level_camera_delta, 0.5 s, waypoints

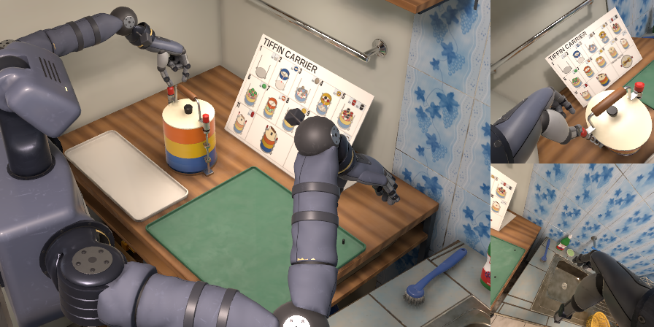R 193 940 1049, 0 100 0, 88 0 47, 96, tips 15 -12 123, 21 106 124, 4 106 125, -13 107 122, -28 104 102. L -197 1115 1747, 13 98 -13, -88 5 -47, 13, tips 16 -27 125, 15 -67 126, 6 -43 74, -10 -40 66, -21 -39 59. Base. Camera 1332, -1 63 78, 100 1 0

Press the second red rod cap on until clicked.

R500500500 L500513499500500500501t499500500i500500500m500500500r500500500l500500500 B500500500
